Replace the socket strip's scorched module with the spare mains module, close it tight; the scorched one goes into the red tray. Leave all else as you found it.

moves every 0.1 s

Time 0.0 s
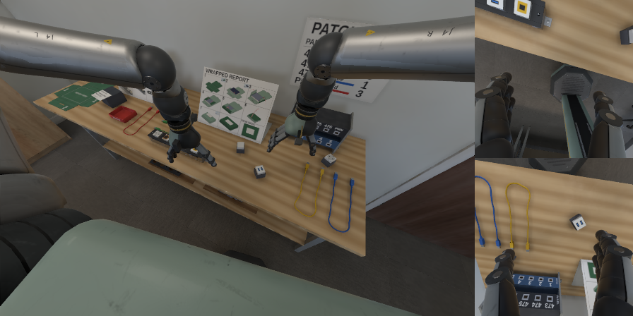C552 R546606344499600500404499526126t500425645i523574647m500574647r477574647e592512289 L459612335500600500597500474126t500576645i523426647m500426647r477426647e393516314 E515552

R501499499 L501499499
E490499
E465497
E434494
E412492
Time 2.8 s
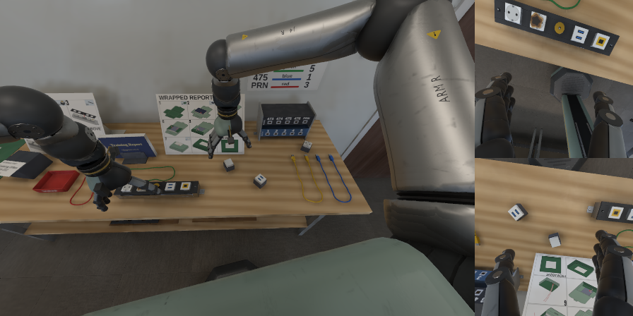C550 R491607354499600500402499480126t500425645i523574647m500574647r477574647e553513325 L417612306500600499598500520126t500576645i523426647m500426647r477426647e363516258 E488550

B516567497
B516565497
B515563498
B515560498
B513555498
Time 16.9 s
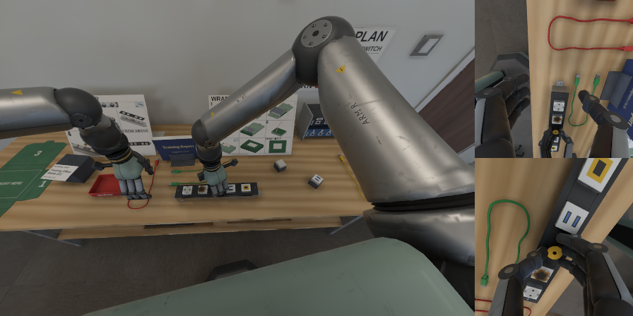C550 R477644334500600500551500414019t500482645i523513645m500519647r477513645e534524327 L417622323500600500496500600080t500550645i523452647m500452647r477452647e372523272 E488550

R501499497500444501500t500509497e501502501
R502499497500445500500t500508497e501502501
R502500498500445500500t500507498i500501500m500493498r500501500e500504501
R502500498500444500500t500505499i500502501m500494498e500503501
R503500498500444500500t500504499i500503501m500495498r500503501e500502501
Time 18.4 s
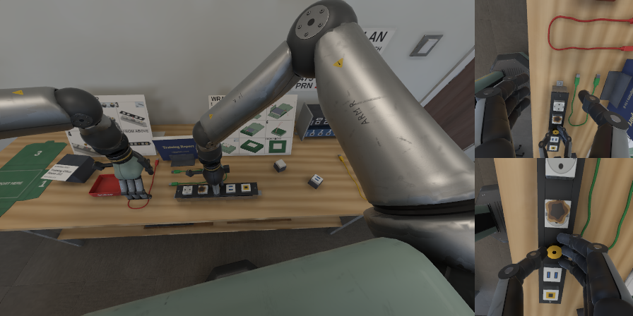C550 R477644333499600500482500598020t500481645i523514646m500519647r477514646e531519325 L417623323500600500496500600080t500550645i523452647m500452647r477452647e372523272 E488550

Rt500504499i500501500m500495498r500501500
Rt500503499m500497499
R502500500501503500500t500501500i500501500m500499500r500501500
R502500500501507500500t500500499m500500501
R502498500500516500500t500499500m500501500
R501496500500526500500i500501500m500501500r500501500
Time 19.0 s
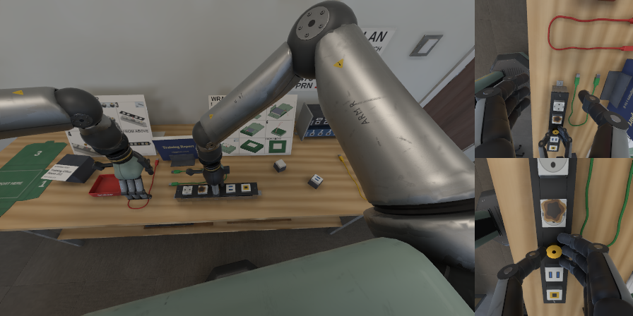C550 R477644333499600500494500600022t500480645i523515646m500520647r477515646e532520325 L417623323500600500496500600080t500550645i523452647m500452647r477452647e372523272 E488550

R501496500500539500500t500499500
R500498499500550500500t500498500i500503500m500503500r500503500
R501499499500555500500t500496499i500506500m500505499r500506500
R501499499500555500500m500503499r500506500
R501499499500554500500t500498500i500505501m500501500
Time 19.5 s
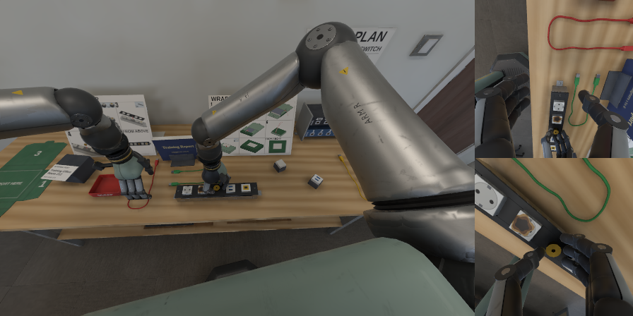C550 R477643333499600500574500567030t500476645i523520646m500524646r477520646e537526329 L417623323500600500496500600080t500550645i523452647m500452647r477452647e372523272 E488550

R501500499500555500500r500503501e506514505
R501500499500556500500
R500499498500556500500
R500499499500556500500
R501499499500556500500
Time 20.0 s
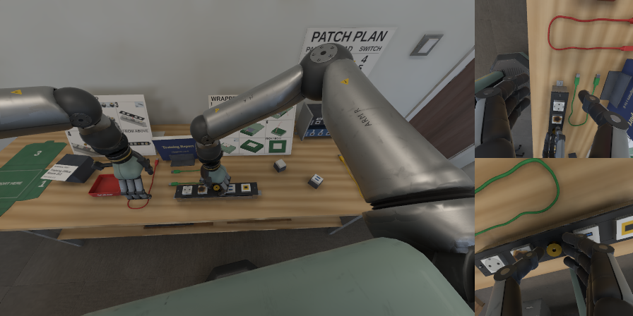C550 R477643333499600500595501470031t500475645i523523647m500524647r477523647e541534332 L417622323500600500496500600080t500550645i523452647m500452647r477452647e372523272 E488550

R501499499500555500500
R501499499500555500500e501513502
R500499499500556500500
R500500499500555500500
R501500499500556500500e498505500
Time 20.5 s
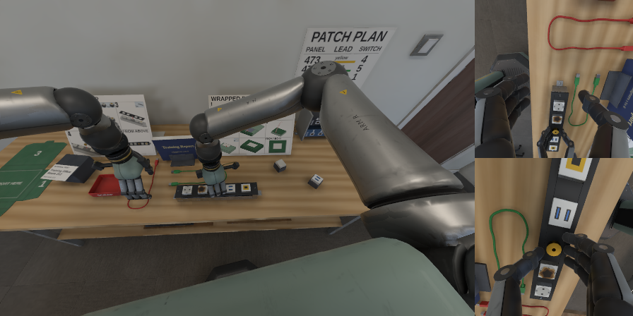C550 R477643333499600500522500402031t500475645i523523647m500523647r477523647e544542333 L417622323500600500496500600080t500550645i523452647m500452647r477452647e372523272 E488550

R501499499500555500500
R501498499500556500500e499501500
R501499500500554500500e499499500
R501499500500555500500e499501500
R501500499500555500500e499501500
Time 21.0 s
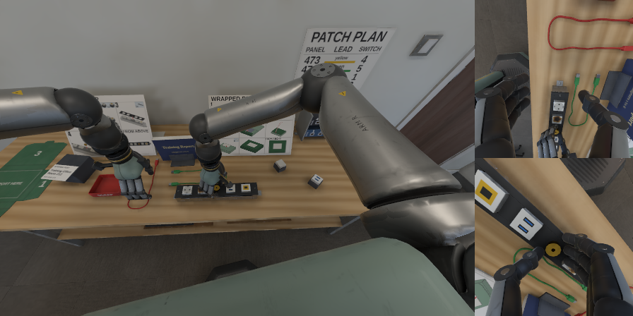C550 R476643333500600500435500424031t500475645i523523647m500523647r477523647e544542333 L417622323500600500496500600080t500550645i523452647m500452647r477452647e372524272 E488550

R501500499500556500500e499502500
R501499499500556500500e499500500
R501499500500556500500e499502500
R501499500500555500500e500497500
R501500499500556501500e501499500
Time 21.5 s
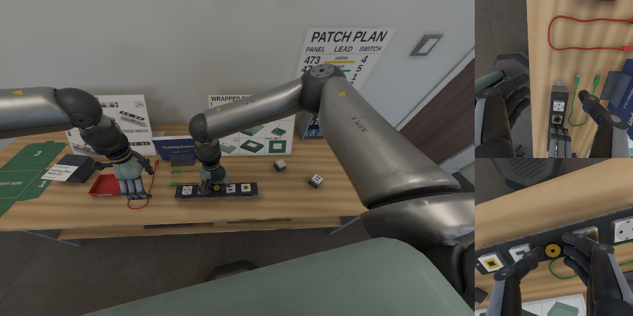C550 R477643333500600500404500527031t500475645i523523647m500523647r477523647e543542333 L417622323500600500496500600080t500550645i523452647m500452647r477452647e372523272 E488550

R501499499500556500500
R501501499500556500500
R501503500500552500500
R502503499500532500500
hold
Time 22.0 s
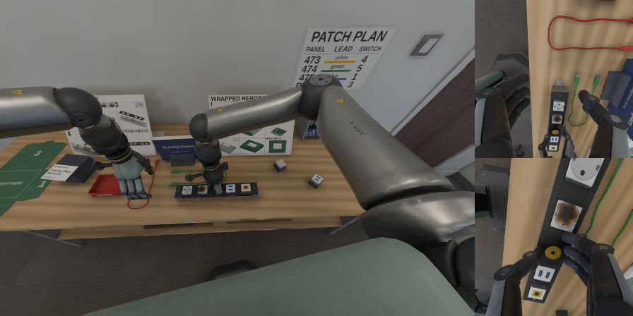C550 R477644333500600500459500591031t500475645i523523647m500523647r477523647e545548334 L417622323500600500496500600080t500550645i523452647m500452647r477452647e372523272 E488550

hold
R501499499500500501500
hold
R501500499500500500500
hold
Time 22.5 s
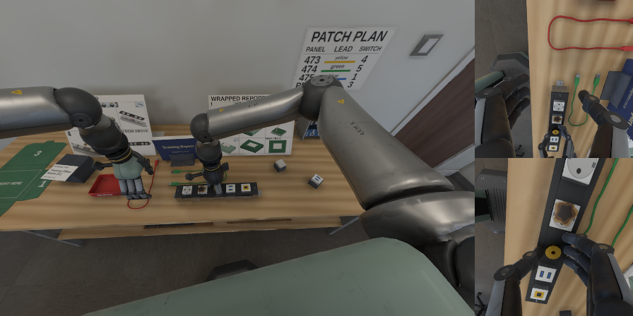C550 R477644333499600500463500593031t500475645i523523647m500523647r477523647e545548334 L417622323500600500496500600080t500550645i523452647m500452647r477452647e372523272 E488550

Rt500503500i500498500m500498500r500497500
R501499500500497500500t500506500i500495500m500494500r500494500e499497500
R501499500500493500500i500495500e499495500
R501499499500484500500t500502500i500499500m500499500r500499500
R501499499500474500500t500509497i500497499m500497499r500497499
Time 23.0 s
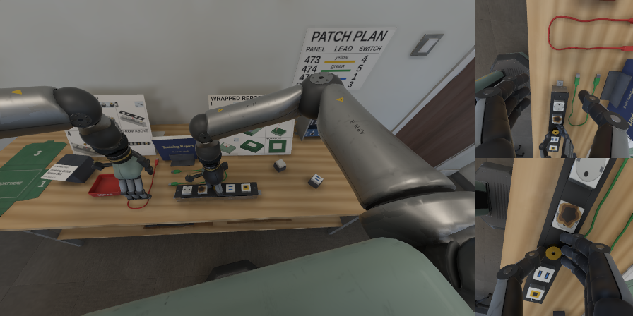C550 R476644333500600500452500588023t500478646i523518647m500520647r477518647e544546334 L417622323500600500496500600080t500550645i523452647m500452647r477452647e372523272 E488550

R501499500500461500500t500516493i500494497m500493497r500493497
R501499500500450501500t500519492i500492497m500491497r500491497e495486498
R501499500500446501500t500518492m500491497r500493497
R500499501501445501500t500519492i500494498m500488496r500494498
R499498501501444501500t500517493i500496499
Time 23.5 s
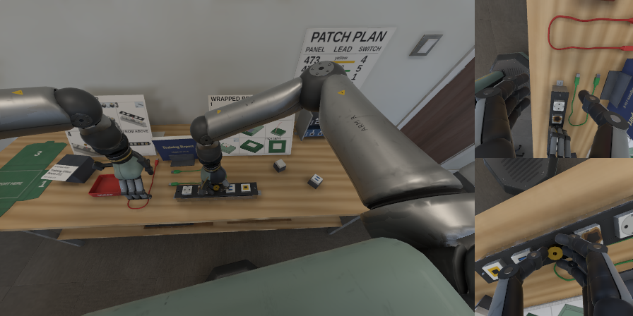C550 R477645333500600500402500517019t500483644i523510643m500519646r477509643e543541333 L417622323500600500496500600080t500550645i523452647m500452647r477452647e372524272 E488550

R499498500500445500500t500516494i500498500r500498500e491484496
R498498500500444500500t500514495i500500501m500488497r500501501
R498498499500444500500t500511496i500502501m500490497r500502501
R499499499500445501500t500509497i500503501m500492498r500503501e491485495
R499499499500445501500t500506498i500504501m500493498r500504501
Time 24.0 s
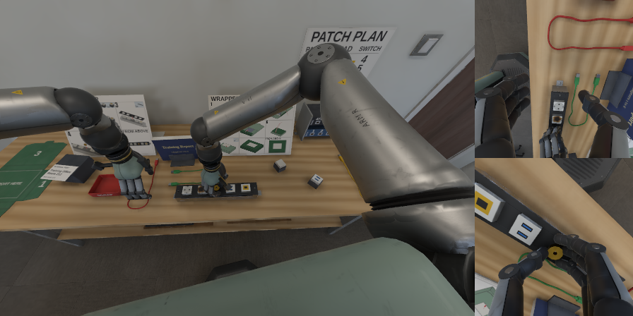C550 R477645333500600500435500424019t500483644i523510644m500520647r477509644e539532331 L417622323500600500496500600080t500550645i523452647m500452647r477452647e372523272 E488550

R499499498500444500500t500504499i500504502m500494499r500505502
R499499498500443500500t500503499m500495499e490486494
R500499498500444500500i500503501m500494499
R501499498500445500500m500495498
R501499498499444500500t500503499r500501500e495494497
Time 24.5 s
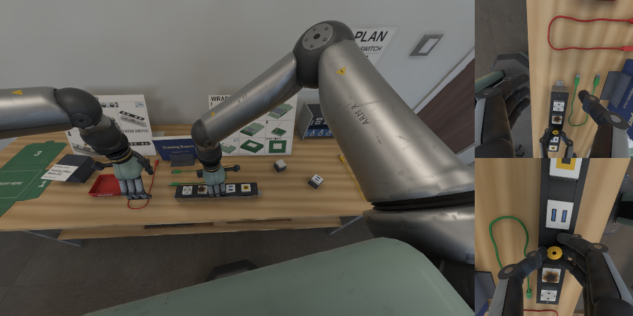C550 R477644333500600500532500405020t500481645i523515646m500519647r477513646e535524328 L417622323500600500496500600080t500550645i523452647m500452647r477452647e372523272 E488550

R501499498500444500500m500496499e499500500
R501500498500445501500t500506498m500495499
R502499499500445501500t500508497i500498499m500494498r500499499e502502501
R502499499500444500500t500509497e501503501
R502500499500445500500m500493498r500498500e500503501
